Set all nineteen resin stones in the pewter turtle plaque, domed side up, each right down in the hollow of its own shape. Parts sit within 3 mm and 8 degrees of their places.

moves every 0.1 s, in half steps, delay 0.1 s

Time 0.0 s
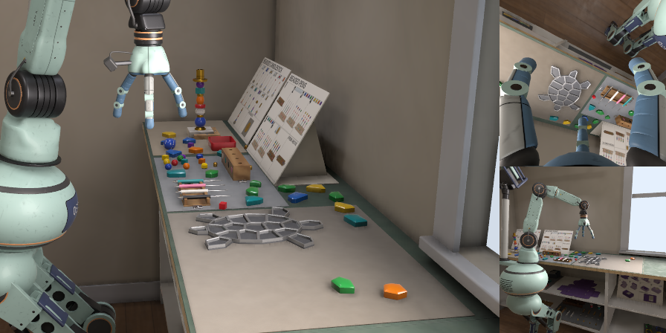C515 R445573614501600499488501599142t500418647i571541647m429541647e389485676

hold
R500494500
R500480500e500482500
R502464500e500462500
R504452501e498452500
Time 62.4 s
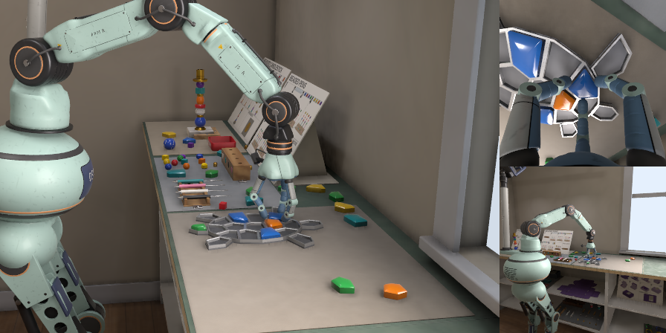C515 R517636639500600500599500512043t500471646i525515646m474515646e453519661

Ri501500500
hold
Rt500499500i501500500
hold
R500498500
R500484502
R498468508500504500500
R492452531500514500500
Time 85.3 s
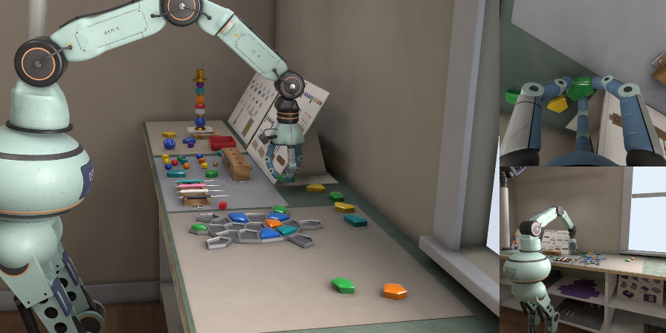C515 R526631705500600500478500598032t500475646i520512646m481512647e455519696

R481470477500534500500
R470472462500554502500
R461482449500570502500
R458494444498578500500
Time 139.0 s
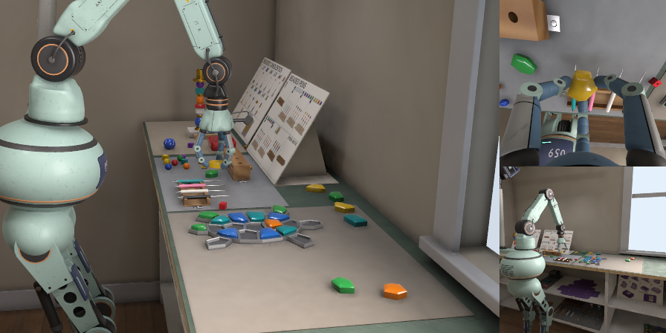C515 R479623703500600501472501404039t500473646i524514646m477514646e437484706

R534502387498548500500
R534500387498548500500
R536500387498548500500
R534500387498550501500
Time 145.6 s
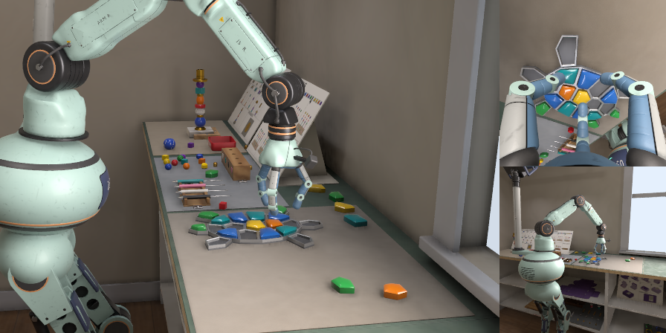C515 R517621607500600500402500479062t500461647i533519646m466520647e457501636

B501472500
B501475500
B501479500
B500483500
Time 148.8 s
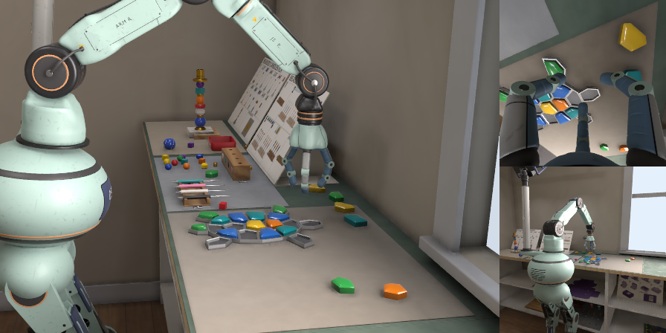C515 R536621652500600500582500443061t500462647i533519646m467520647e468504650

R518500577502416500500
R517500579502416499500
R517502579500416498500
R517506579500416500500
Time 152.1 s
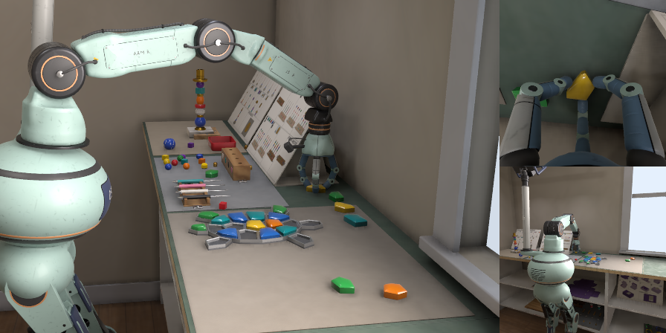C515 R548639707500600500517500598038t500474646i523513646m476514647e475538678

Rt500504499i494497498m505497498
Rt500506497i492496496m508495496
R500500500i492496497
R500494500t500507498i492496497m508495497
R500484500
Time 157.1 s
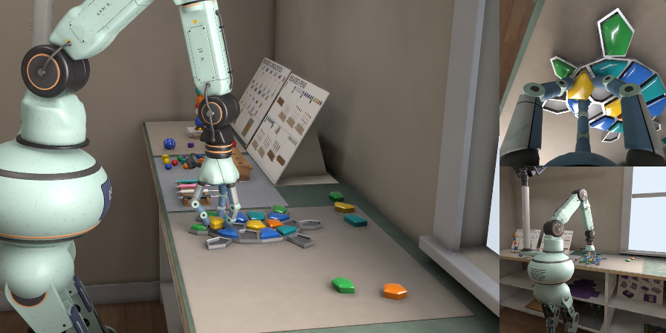C515 R482634621500600500595500531035t500476646i522513647m478514647e455489631

Rt500497499i502502499m497501499
Rt500497500i502502500m498501500
Ri502501500m498501500
hold
Rt500498500i501501500
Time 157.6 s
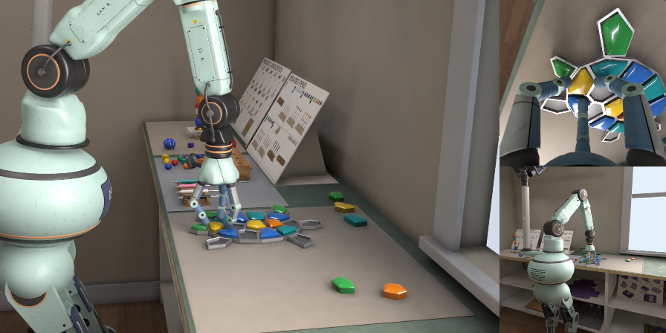C515 R482634621500600500595500531041t500472646i524514646m475515646e455489631

Ri501501500
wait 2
R501488504500498500500t500500501
R499472512500494500500
R497460538500482500500
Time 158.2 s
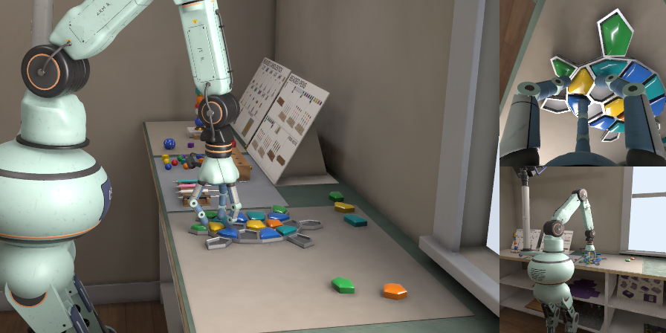C515 R483633621500600500595500532044t500470646i525515646m474515646e455489631

R496456567500468500500t500493500i506503500m494503500
R494470591500456500500t500489500i510506500m490505500
R492490607502448500500
R490500613502444500500t500494500
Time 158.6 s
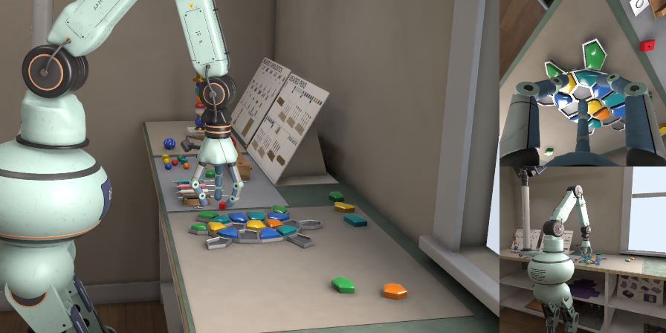C515 R482625634500600499585500552053t500465647i529517646m470517647e449482640

R492500614502444500500
R492500615502444500500
R492500615502444500500
R492500614500444500500
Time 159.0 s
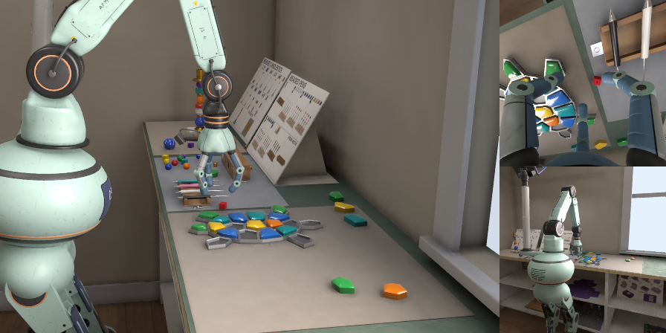C515 R480625659500600500557500582066t500459647i535521646m465520647e447482655

R492500615502442500500
R491500617502442500500
R492500614502446500500
R494500616502444500500
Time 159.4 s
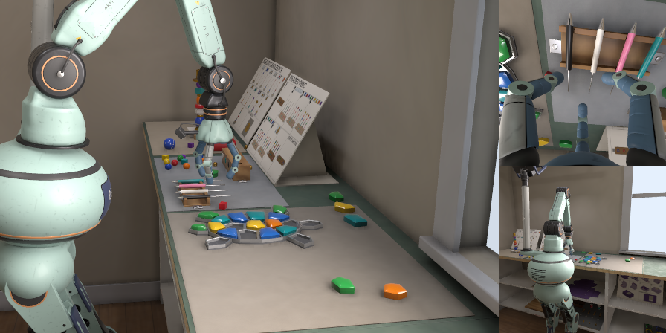C515 R478625684500600499517501599066t500459647i535521646m465520647e445483669

R492500614502444500500
R492500614502444500500
R492502614502444500500
R493508612502446500500
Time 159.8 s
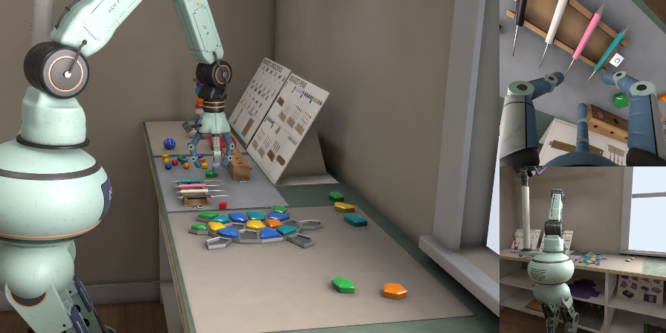C515 R476625710500600499474501597066t500459647i535521646m465520647e443487682

R492512605502448500500
R494520589502458500500
R496524565502470500500
R498520534502482500500
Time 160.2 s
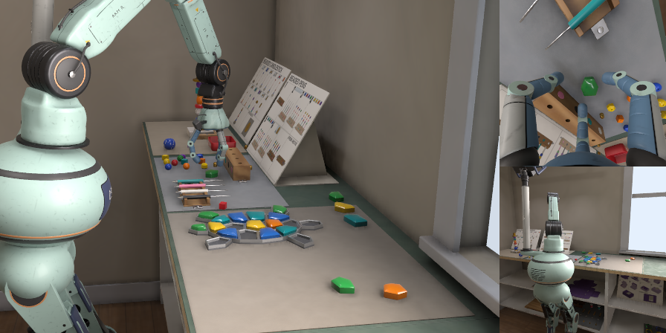C515 R474628732500600499441501580066t500459647i535521646m465520646e441494694

R499512512
hold
R500502500
hold
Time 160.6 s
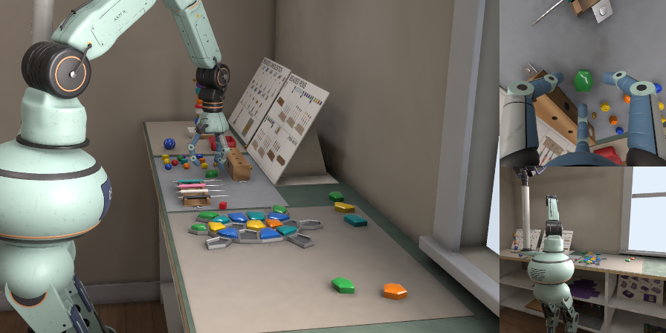C515 R474631737500600500434500575066t500459647i535521646m465520646e442498698

R500500500
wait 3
R500514506500498500500t500505500i496497500m504498500
R500526510
R498532508t500505500m504498500
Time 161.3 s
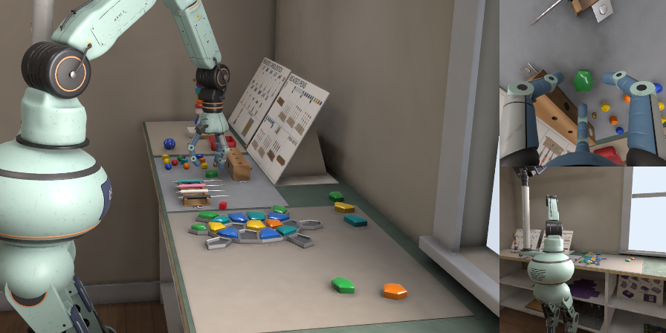C515 R474632738500600500434500575065t500460647i535521646m465520647e442498698

R500528502t500505500i496498500m504498500
R500520500i496498500m504498500
R500512500t500503499m503498499
Rt500506498i493496498m508496498
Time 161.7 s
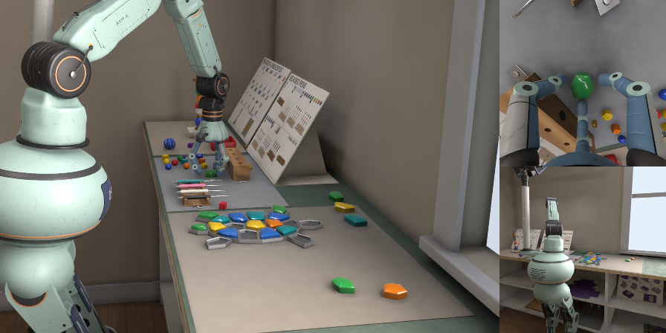C515 R474638739499600500434500575053t500466647i530517646m470517647e444503701

R500502500t500502500i499499500m502499500
Rt500504499i496497499m505497499
Rt500503501i498499501m502499501
hold
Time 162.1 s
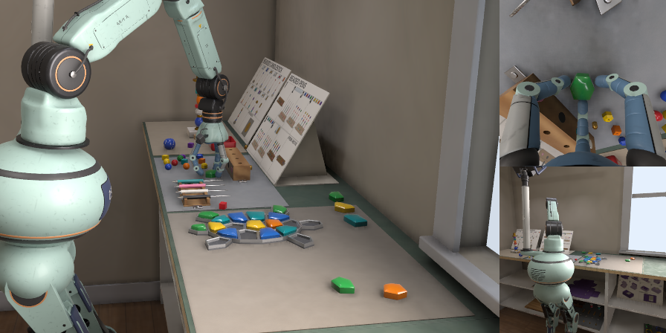C515 R474638739500600500434500575044t500470646i526515646m474515646e444503701

Rt500503501i498499501m502499501
Rt500504501i497498501m503498501
Rt500504500i496498500m504498500
Rt500501500i499499500m501499500
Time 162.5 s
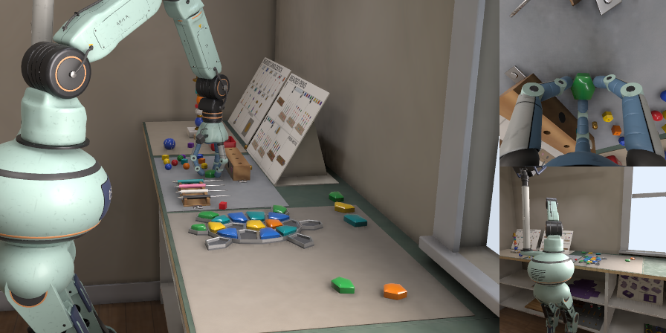C515 R474638739500600500434500575037t500474647i523513647m477514647e444503701

Rt500504498i495497498m505497498
R500500500t500506497i493496496m507495496
R500494500i493496497
R500486500t500507498i492496497m508495497
R500476500
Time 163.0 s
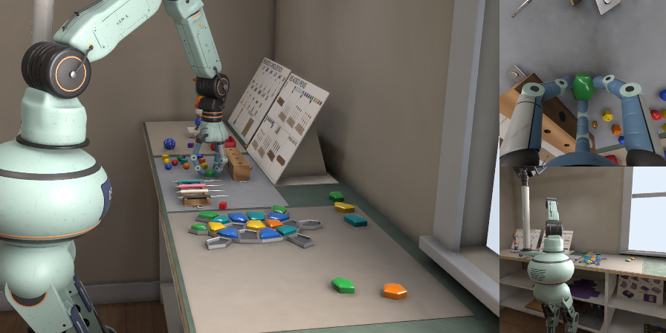C515 R474637739500600500434500575035t500475646i522513646m478513646e444503701

R500470500
R500472500i493495498
R500478500
R500490500
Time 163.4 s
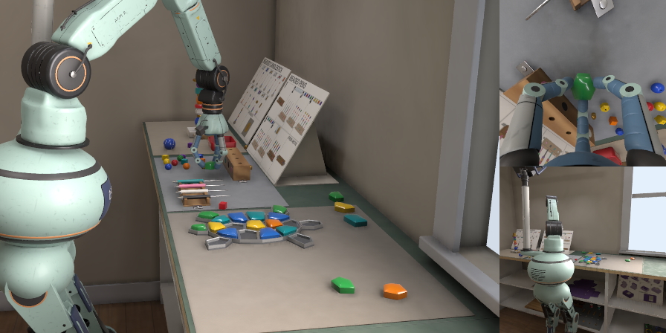C515 R474632739500600500434500575035t500476647i522513646m478513646e442499699

hold
hold
R501490494500506500500
R502478484500514500500
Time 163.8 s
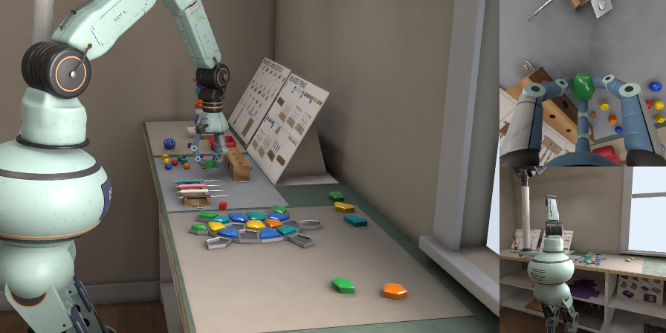C515 R474631739500600500434500575035t500476647i522513647m478513646e442498698

R505472462500534500500
R510474443500556500500
R518484428500570500500t500507497i492495497
R524494421498578500500m508494497
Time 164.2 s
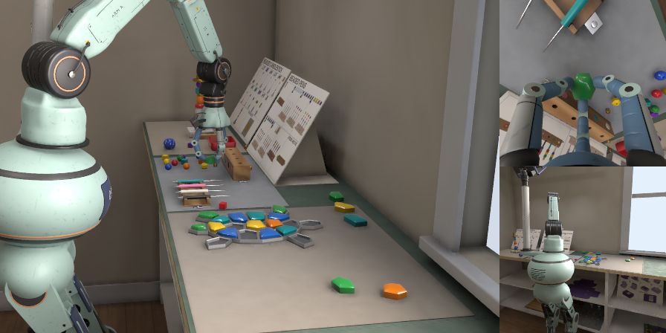C515 R476625729500600501460499592035t500476647i522513647m478513646e441493693

R530500421498582500500
R535500424498582500500
R539500425498582500500
R541500428500582500500
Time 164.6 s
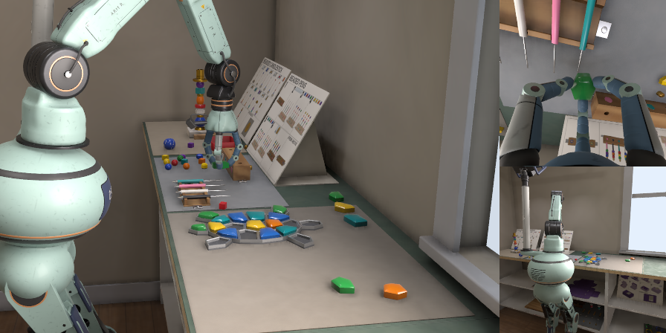C515 R483625712500600500520500598035t500476646i522513647m478513646e445490684

R543500426500582500500
R543500428498580500500
R545500429498582500500
R547500429498582500500
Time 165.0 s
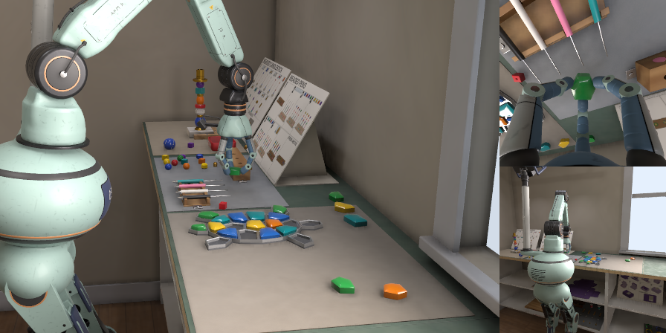C515 R492625696500600500573500568035t500476646i522513647m478513646e449489675

R548500432498580500500
R548500432498582500500
R548500432500582500500
R548500434500580500500
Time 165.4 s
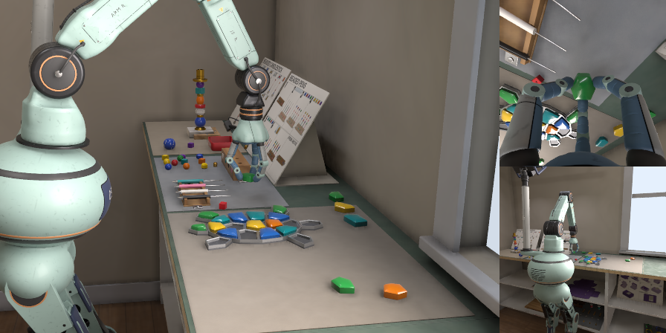C515 R502625681500600500599500513035t500476646i522513647m478513646e454491666

R549500434498580500500
R550500432498582500500
R550500432498580500500
R548502432498580500500
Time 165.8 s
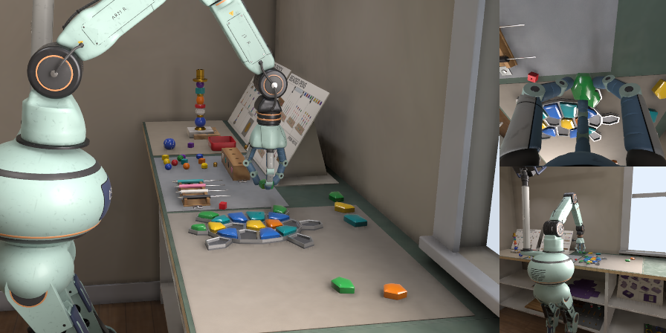C515 R513625666499600501589501454035t500476646i522513647m478513646e459494658

R548500432498582500500
R548500432498580500500
R548500432498580500500
R548502434498580500500
